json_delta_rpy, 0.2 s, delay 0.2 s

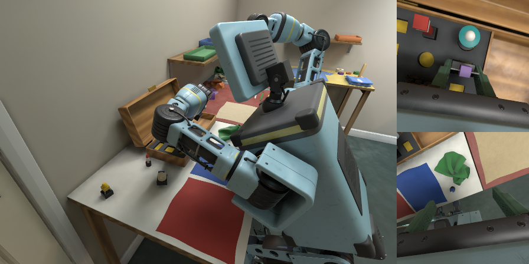R 347 -257 1110, 0 0 -100, 0 -100 0, 110. L 560 -36 857, 42 8 -91, 18 -98 0, 43. Base. Camera 60 650 1374, 44 -71 -55, -84 -54 3

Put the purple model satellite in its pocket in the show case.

{"left": {"position": {"x": 0.1, "y": 0.1, "z": -5.5}, "grip": 0.34}}
